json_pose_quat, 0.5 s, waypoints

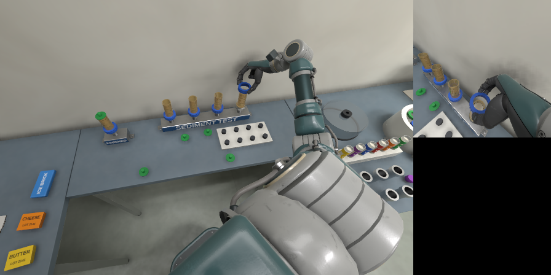R 462 -531 195, 6 42 -90, 99 -13 1, 46, tips 15 14 124, 24 75 126, 7 76 125, -10 42 56, -22 42 51. Base. Head -38 58. Camera 106 -49 709, 42 -33 -85, -62 -78 0
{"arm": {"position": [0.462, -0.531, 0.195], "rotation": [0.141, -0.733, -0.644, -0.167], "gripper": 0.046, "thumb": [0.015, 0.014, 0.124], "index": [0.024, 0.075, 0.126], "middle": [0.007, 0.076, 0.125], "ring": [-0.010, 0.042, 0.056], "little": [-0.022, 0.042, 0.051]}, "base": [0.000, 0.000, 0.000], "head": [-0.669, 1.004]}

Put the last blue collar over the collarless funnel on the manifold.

{"arm": {"position": [0.461, -0.533, 0.178], "rotation": [0.184, -0.715, -0.632, -0.234], "gripper": 0.031, "thumb": [0.016, 0.032, 0.122], "index": [0.023, 0.066, 0.123], "middle": [0.006, 0.067, 0.123], "ring": [-0.011, 0.042, 0.057], "little": [-0.021, 0.042, 0.051]}}
